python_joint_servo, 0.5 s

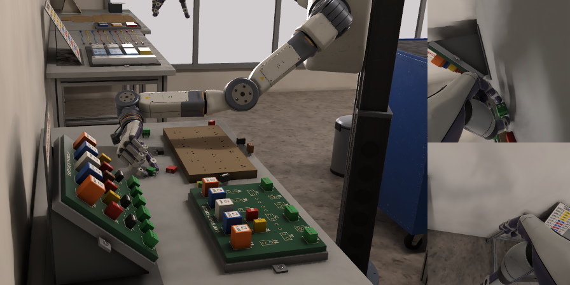R joints 114 27 -97 92 -102 78 -112, 614 -64 327, 0 0 -100, 100 0 0, 96, tips 15 -12 123, 21 106 124, 4 106 125, -13 107 122, -28 104 102. L joints 44 22 -3 41 -45 -99 29, 506 595 8, -78 31 -55, -37 -93 0, 15, tips 15 -26 124, 15 -68 125, 6 -44 74, -10 -40 66, -21 -39 59. Torso joints 727. Base. Camera 149 1815 554, 14 -93 -35, -99 -17 4
right.servo_j([1.987, 0.466, -1.694, 1.611, -1.789, 1.357, -1.959])
right.gripper.move(0.096)
right.move_thumb(0.015, -0.012, 0.123)
right.move_index(0.021, 0.106, 0.124)
right.move_middle(0.004, 0.106, 0.125)
right.move_ring(-0.013, 0.107, 0.122)
right.move_little(-0.028, 0.104, 0.102)
left.servo_j([0.776, 0.389, -0.052, 0.712, -0.794, -1.730, 0.513])
left.gripper.move(0.015)
left.move_thumb(0.015, -0.026, 0.124)
left.move_index(0.015, -0.068, 0.125)
left.move_middle(0.006, -0.044, 0.074)
left.move_ring(-0.010, -0.040, 0.066)
left.move_little(-0.021, -0.039, 0.059)
torso.move(0.727)
base.move(0.000, 0.000, 0.000)

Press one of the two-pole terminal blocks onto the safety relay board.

left.servo_j([0.775, 0.389, -0.052, 0.713, -0.793, -1.730, 0.512])
left.gripper.move(0.006)
left.move_thumb(0.014, -0.032, 0.124)
left.move_index(0.015, -0.060, 0.125)
left.move_ring(-0.010, -0.040, 0.065)
left.move_little(-0.022, -0.039, 0.059)
